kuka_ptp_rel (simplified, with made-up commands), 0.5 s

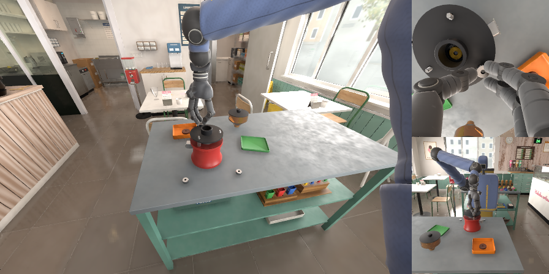R joints 135 22 -119 104 -70 37 122, 720 -64 1036, 0 0 -100, 69 72 0, 10, tips 0 -16 176, 15 15 177, -15 17 178. Torso joints 502. Camera 143 -14 1336, 82 -10 -57, -12 -99 0

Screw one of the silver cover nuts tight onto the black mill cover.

PTP_REL {A1 2.26, A2 -1.04, A3 -3.58, A4 0.39, A5 4.09, A6 1.25, A7 -48.21}
GRIP(16.4)
SET_thumb({thumb_x 0.0, thumb_y -3.7, thumb_z -0.1})
SET_index({index_x 0.0, index_y 4.6, index_z -0.1})
SET_middle({middle_x 0.0, middle_y 3.2, middle_z 0.0})
SET_torso({t1 0.8})
